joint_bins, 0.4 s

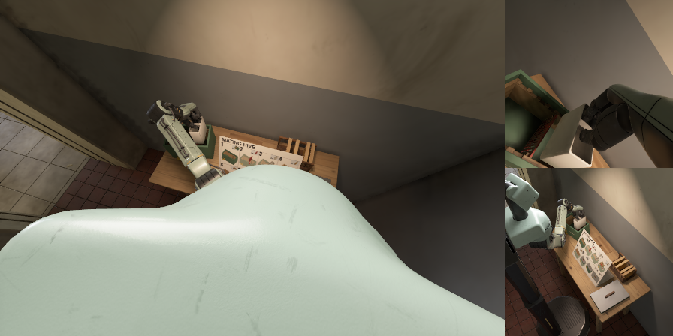R joints -52 32 77 -35 -86 34, 568 447 248, 7 -23 -97, 99 16 3, 9, tips 19 41 149, 31 68 151, 9 70 150, -14 51 67. Torso joints 809. Base. Camera 88 15 966, 39 10 -91, 25 -97 0

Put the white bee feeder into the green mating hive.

128 126 120 129 137 134 0 128 128 128 128 128 128 128 128 128 128 128 128 128 128 128 128
